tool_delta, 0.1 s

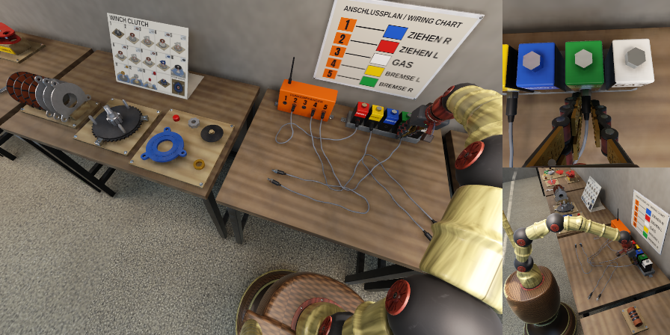R 609 664 567, 11 93 35, 95 1 -32, 13. Base. Camera 736, 0 85 52, 100 0 0

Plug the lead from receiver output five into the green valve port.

R499500501500500500512 B500500500
